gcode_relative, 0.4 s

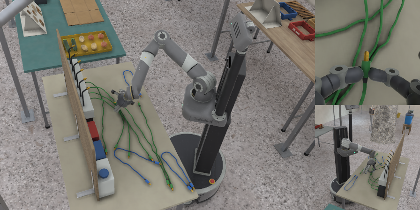R 597 77 866, 42 -35 -84, -22 -94 28, 6, tips 0 -19 158, 30 95 176, 0 11 161, -30 95 176. Base. Camera 231 1498 2454, 5 -68 -73, -98 -17 9

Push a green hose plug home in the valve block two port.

G91 G1 X26.2 Y1.4 Z0.4 A-3.5 B-0.7 C16.0 S0.0
